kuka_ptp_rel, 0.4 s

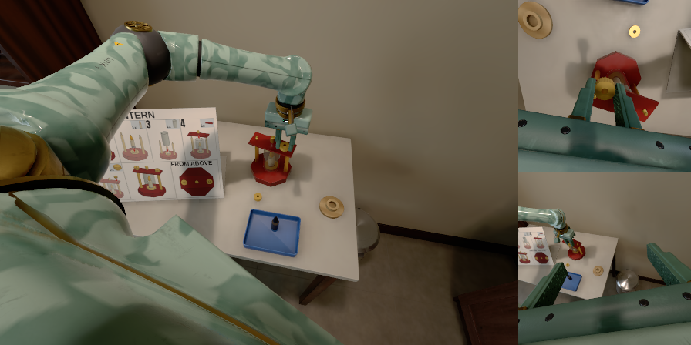R joints 86 67 -30 130 -106 92 -10, 375 -203 1448, 62 60 -50, 74 -67 11, 110. L joints 84 42 -100 85 111 -88 91, 501 257 1009, -1 0 -100, -35 94 0, 26. Torso joints 460. Base. Head 37 53. Camera 91 44 1488, 48 36 -80, 60 -80 0

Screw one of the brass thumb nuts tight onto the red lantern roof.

R: PTP_REL {A1 0.28, A2 -0.10, A3 -0.02, A4 -0.08, A5 -0.01, A6 0.22, A7 0.00}
L: PTP_REL {A1 3.85, A2 3.57, A3 -5.74, A4 -5.14, A5 3.40, A6 4.00, A7 35.83}
L: GRIP(15.7)
SET_torso({t1 -0.9})
